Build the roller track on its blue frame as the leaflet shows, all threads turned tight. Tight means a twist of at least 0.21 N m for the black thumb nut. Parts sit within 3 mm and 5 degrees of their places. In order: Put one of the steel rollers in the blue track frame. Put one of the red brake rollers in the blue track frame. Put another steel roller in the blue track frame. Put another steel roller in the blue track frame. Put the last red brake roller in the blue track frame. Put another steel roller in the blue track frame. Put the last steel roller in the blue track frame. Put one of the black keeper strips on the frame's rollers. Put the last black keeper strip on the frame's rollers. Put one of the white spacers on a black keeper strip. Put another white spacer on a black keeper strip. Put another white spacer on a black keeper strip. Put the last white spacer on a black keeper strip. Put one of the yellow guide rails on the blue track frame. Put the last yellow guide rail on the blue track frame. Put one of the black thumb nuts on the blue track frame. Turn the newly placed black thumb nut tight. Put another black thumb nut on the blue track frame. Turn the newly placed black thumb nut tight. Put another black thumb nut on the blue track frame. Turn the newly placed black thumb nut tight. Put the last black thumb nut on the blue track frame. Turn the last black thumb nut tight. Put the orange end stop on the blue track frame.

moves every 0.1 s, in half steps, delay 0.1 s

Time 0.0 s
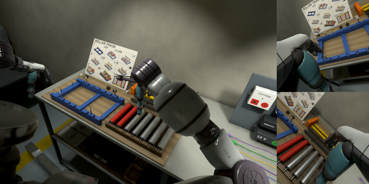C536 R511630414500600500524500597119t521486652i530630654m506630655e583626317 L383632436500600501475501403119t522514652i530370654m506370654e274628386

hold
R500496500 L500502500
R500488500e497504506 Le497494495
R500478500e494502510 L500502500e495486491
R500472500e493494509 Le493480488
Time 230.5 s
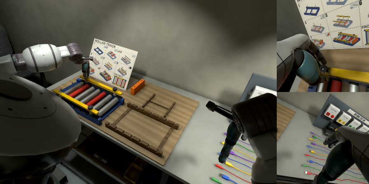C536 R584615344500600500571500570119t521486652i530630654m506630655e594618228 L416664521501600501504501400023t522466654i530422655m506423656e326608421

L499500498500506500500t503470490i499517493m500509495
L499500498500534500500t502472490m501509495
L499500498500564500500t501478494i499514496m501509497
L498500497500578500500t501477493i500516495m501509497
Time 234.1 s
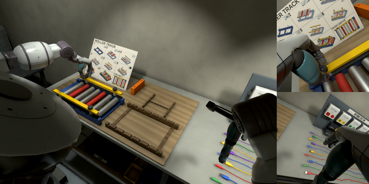C536 R584615344500600500571500570119t521486652i530630654m506630655e594618228 L417664521501600500445500416028t522466654i529418655m505418655e321604417

L500500500500498500500t500498500i500506500m500506500
Lt500500499i500506500m500501500
Lt501489497i500507498m501503498
Lt502477493i500512495m501506496
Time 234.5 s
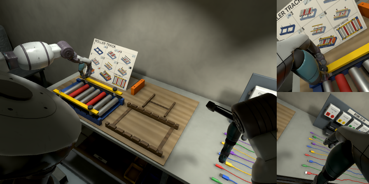C536 R584615344500600500571500570119t521486652i530630654m506630655e594618228 L417664521501600500447500415022t521465654i530423656m505422655e321604417

Lt502474492i500514494m501508497
L500500500500512500500t502478494i500512496m500507498
L500500500500540500500
L500500500500562500500
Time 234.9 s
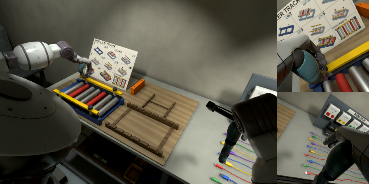C536 R584615344500600500571500570119t521486652i530630654m506630655e594618228 L416664521500600500442500419018t522462653i530424654m505422654e321604417

L498500501500570500500t500477492i499514495m501508497
L500500500500574500500t498476492i499516495
L500500500500576500500t496474490i499518493m501508496
L498500501498582501500t495473490i499519493
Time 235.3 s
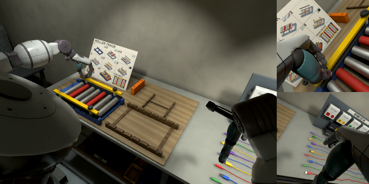C536 R584615343500600500571500570119t521486652i530630654m506630655e593618228 L416664520500600500410500456015t528460653i530425654m505424654e324607420

L498500504498592501500t494474490i499516494m501508496e575538556
L498500504498602501500t491476491
L498500504498608501500t487477491m501509497
L497502506498586501500t492478491i500516494
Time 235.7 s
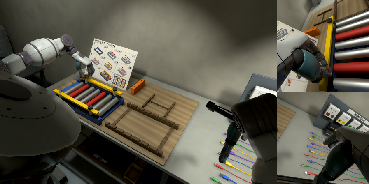C536 R584615343500600500571500570119t521486652i530630654m506630655e593618228 L416663520500600501402500520003t533450650i530429653m506425653e337613429

L501508509498544504500t492484494
L501508509499514503500t491488495i500509497
Lt489490496i499508497m501506498
Lt489491497i499508498m501506499
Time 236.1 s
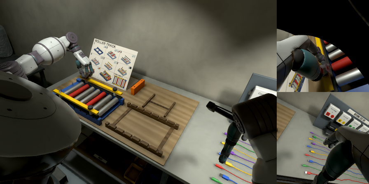C536 R584615343500600500571500570119t521486652i530630654m506630655e594618228 L415663520501600500412501547000t535447649i530432652m505426653e350618436

Lt488495499i499505499m501504500
L500508507500496504500t490498500i500503499m501502500
L500508507500490504500t491508501i500495500m500496500
L500508507499482503500t489518503i500486502m500490501
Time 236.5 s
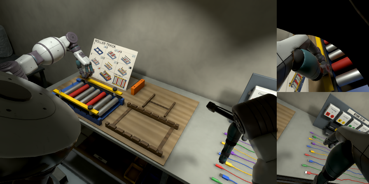C536 R584615343500600500571500570119t521486652i530630654m506630655e593618228 L416663520500600500411500546000t535448650i530432653m506427653e350618436

L500508507501476502500t489522504i500484502m500489501
L498506508501472502500t487524504i500487501m500491501
L497508506500468500500t485524503i500494500
L500486504500472500500t489512500
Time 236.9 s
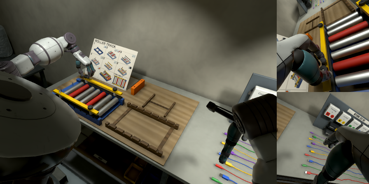C536 R584615343500600500571500570119t521486652i530630654m506630655e593618228 L416664520499600500405499530033t525469653i530415654m506415654e345617434

L498448501502482499500t497500500
L498434504502484499500t501495500
L497452511500474500500t503494500
L495480519500466500500t502497500
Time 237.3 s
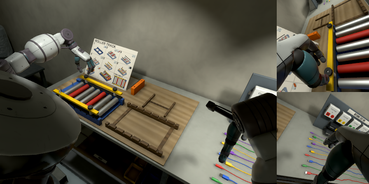C536 R584615343500600500571500570119t521486652i530630654m506630655e593618228 L415655521500600500401500515037t520472653i530414654m505414655e341614432

L494498522500462500500
L494506522500460500500
L495506519502460499500
L493504520502460499500
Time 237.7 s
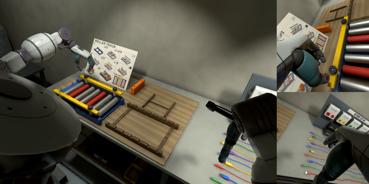C536 R584615344500600500571500570119t521486652i530630654m506630655e593618228 L415654526499600499401499488035t521470653i530414654m505414655e337613429

L495504519502460499500
L496504521502460499500
L494506522502460499500
L494506522500460500500
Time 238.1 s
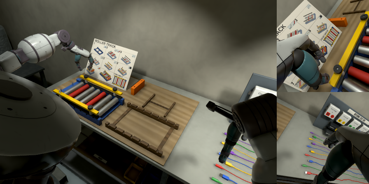C536 R584615344500600500571500570119t521486652i530630654m506630655e593618228 L414655530500600500408500460035t521470653i530414654m505414655e333611426

L493506520500460500500
L495504519500460500500
L495504519503460501500
L496504521503460501500
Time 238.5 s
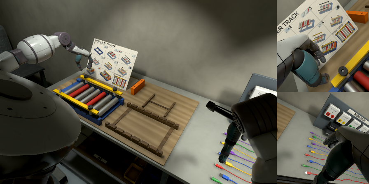C536 R584615344500600500571500570119t521486652i530630654m506630655e593618228 L412656534500600499423500436035t521470653i530414654m505414655e331610425

L496506521503462501500
L496506521500462500500
L496506521500460500500
L496506521500460500500
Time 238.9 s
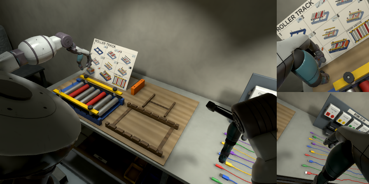C536 R584615344500600500571500570119t521486652i530630654m506630655e593618228 L411656539500600500444500417035t521470653i530414654m505414655e330610424

L495506519501460502500
L495506519501460502500e510500508
L494504522503460501500e512498509
L494502522503460501500
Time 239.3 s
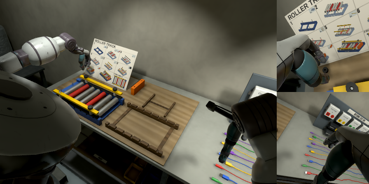C536 R584615344500600500571500570119t521486652i530630654m506630655e593618228 L410658543500600500470500405035t521470653i530414654m505414655e332611426

L496506521501460502500
L498506520500460500500
L496506521500460500500
L493506520501460502500
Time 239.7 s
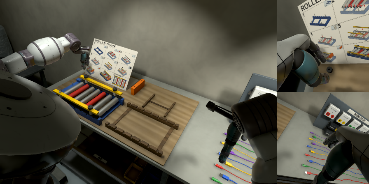C536 R584615344500600500571500570119t521486652i530630654m506630655e593618228 L410658547501600500498500400035t521470653i530414654m505414655e336612429

L495506519499462503500
L496504521499462503500
L496504521501460502500
L496506521501460502500
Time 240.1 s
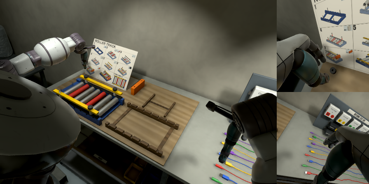C536 R584615344500600500571500570119t521486652i530630654m506630655e593618228 L408659552501600500526500403035t521470653i530414654m505414655e343615433

L496506521500460500500
L496510521500460500500e549506525
L496516521499460503500
L497538518499464503500
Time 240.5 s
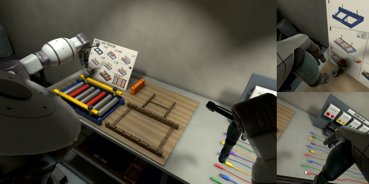C536 R584615344500600500571500570119t521486652i530630654m506630655e593618228 L407661556501600501552500415035t521470653i530414654m505414655e352617437

L498572517501470502500
L497594511501478502500
L499590505
L498562501500496500500
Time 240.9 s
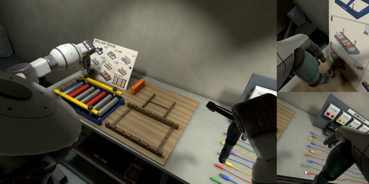C536 R584616344500600500571500570119t521486652i530630654m506630655e593618228 L407675559500600501568501426035t521470653i530414654m505414655e361622440

L500528500
L502506499
hold
hold
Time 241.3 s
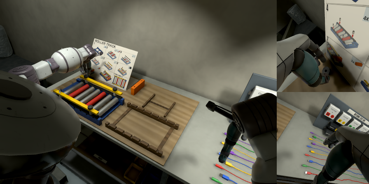C536 R584615344500600500571500570119t521486652i530630654m506630655e593618228 L407681559500600501568500427035t521470653i530414654m505414655e362624440

L500512500
L500526500
L502532499
L502526499t500498500i500501500m500502500
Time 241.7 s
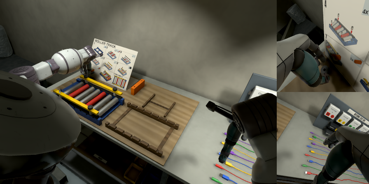C536 R584615344500600500571500570119t521486652i530630654m506630655e593618228 L407684559500600501568500427035t521470653i530414654m505414655e362625440

L500518500t500495500i500504500m500505500
L498512501m500505500
Lt500495500i500504500m500505500
L499502498t500496500i500504500m500505500
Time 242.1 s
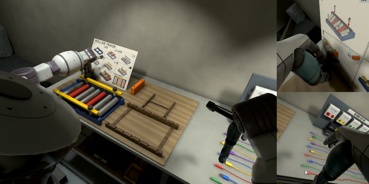C536 R584615344500600500571500570119t521486652i530630654m506630655e593618228 L407688559500600501568500427027t521465653i530418654m506419655e362627440

Lt500496500i500504500m500505500
Lt500501500i500505500m500500499
Li500505500m500499499
Lt501490498i500504499m501504499
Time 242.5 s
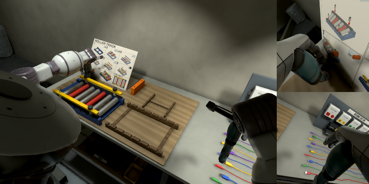C536 R584615344500600500571500570119t521486652i530630654m506630655e593618228 L407688559500600501568501427023t521465654i530422655m505421655e362627440

L500494500t502481495i500507497m501507498
L500482500t501486497i500503498m500505499e499488503
L499456498500502500500t501486496i499506498m500506498e491476501
L496430493500504500500t501484496i499508498m500507498
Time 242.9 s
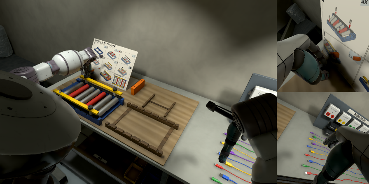C536 R584615344500600500571500570119t521486652i530630654m506630655e593618228 L407686559500600501568500427019t522462653i530423654m506421655e362626440

L482414478500514500500t501483495m501508497
L467414459500522500500t501484495i500509497
L452436442500530500500t501483495i500510497m500509497
L447462429497536499500t501481494i500511496m500510496
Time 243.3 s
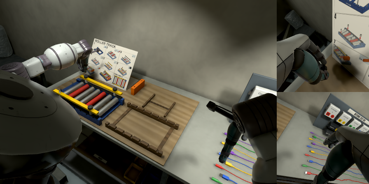C536 R584616344500600500571500570119t521486652i530630654m506630655e593618228 L403669553500600502560501420019t522461653i530423654m506421655e353619437

L450482423497540499500t501478493i500512496
L459486422499540498500t502477492i499513496m501511496
L471488419499540498500
L479488417497540499500
